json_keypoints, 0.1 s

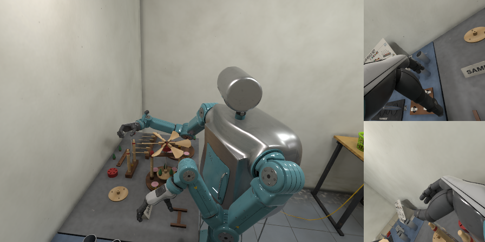R 476 -363 251, 13 99 0, 99 -13 3, 28, tips 15 25 125, 21 68 126, 4 69 126. L 403 73 155, 0 0 -100, -100 0 0, 96, tips 15 12 123, 21 -106 124, 4 -106 125. Base. Camera 504 548 784, -31 -84 -44, -95 31 7
{"right": {"points": [460.4, -482.4, 251.3, 452.1, -360.3, 250.7, 499.9, -366.5, 252.0], "thumb": [15.2, 25.2, 124.7], "index": [21.3, 68.2, 125.8], "middle": [4.3, 68.7, 125.6]}, "left": {"points": [403.4, 73.3, 275.2, 345.4, 73.5, 155.2, 461.4, 73.5, 155.2], "thumb": [15.2, 12.0, 123.1], "index": [21.2, -105.6, 124.2], "middle": [4.1, -106.2, 125.3]}, "base": [0.0, 0.0, 0.000]}

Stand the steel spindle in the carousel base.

{"right": {"points": [460.3, -481.5, 250.2, 453.0, -359.3, 250.6, 501.1, -366.1, 251.9], "thumb": [15.3, 24.9, 124.7], "index": [21.3, 68.4, 125.8], "middle": [4.3, 68.7, 125.8]}, "left": {"points": [403.2, 73.3, 275.6, 345.3, 73.3, 155.6, 461.3, 73.3, 155.6]}, "base": [-0.1, 0.0, 0.000]}
